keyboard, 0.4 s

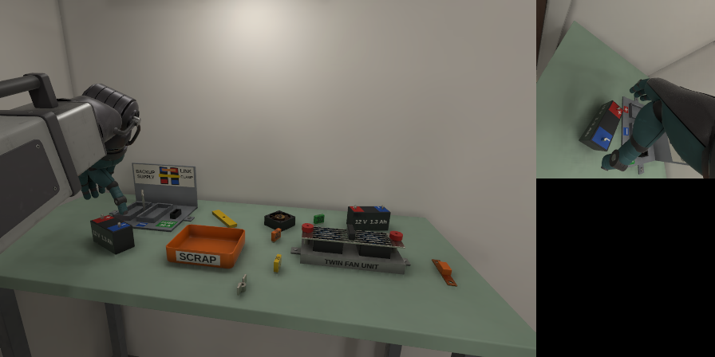R -344 221 557, 10 99 14, -82 0 57, 93, tips 14 -21 116, 21 115 112, 4 117 116, -13 117 112, -29 112 90. Base. Camera 1157, 1 27 96, 100 -2 0

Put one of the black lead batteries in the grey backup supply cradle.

> f6 s1
